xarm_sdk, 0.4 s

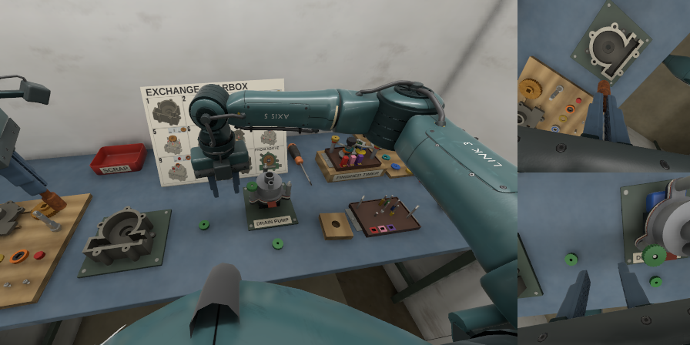R 435 19 986, -1 0 -100, 11 -99 0, 38. L 391 328 1101, 1 0 -100, -91 -42 -1, 5. Base. Head -9 45. Camera 110 -12 1356, 70 -11 -70, -15 -99 0
right.set_servo_cartesian([435.0, 19.0, 985.5, 179.9, 0.8, 6.1])
right.set_gripper_position(296)
left.set_servo_cartesian([391.3, 328.2, 1101.3, -179.6, -0.2, -65.2])
left.set_gripper_position(36)
base.move(0.0, 0.0, 0.0)
head.move(-8.5, 44.7)

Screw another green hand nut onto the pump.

right.set_servo_cartesian([423.5, 68.7, 952.0, 180.2, 0.1, 41.7])
left.set_servo_cartesian([391.5, 328.0, 1101.6, -179.6, -0.2, -65.2])
left.set_gripper_position(0)
base.move(-0.1, 0.0, 0.0)
